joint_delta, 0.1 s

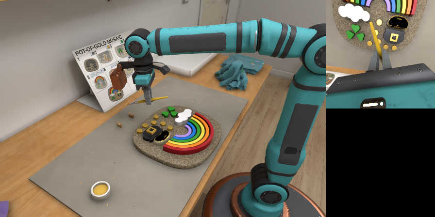R joints -36 -4 102 0 89 -3, 489 309 153, -11 -9 -99, -63 78 0, 10. Camera -124 783 645, 61 -55 -57, -65 -76 2

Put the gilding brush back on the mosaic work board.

R505506492515468689496
